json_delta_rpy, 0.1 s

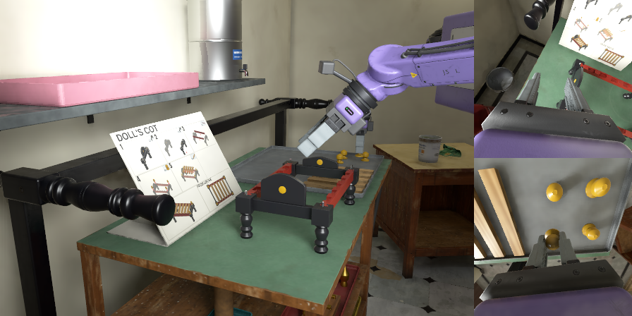R 241 -554 831, 0 0 -100, -29 -96 0, 26. L 541 258 1026, 70 -9 -71, -14 -99 0, 50. Base. Camera 630 1067 1204, 6 -97 -25, -100 -6 -1

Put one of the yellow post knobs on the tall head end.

{"right": {"position": {"x": 0.6, "y": 0.3, "z": 0.4}, "grip": 0.00}, "left": {"position": {"x": -0.3, "y": 0.5, "z": 0.2}}, "base": {"forward": 0.0, "left": 0.0, "turn_left": 2.2}}
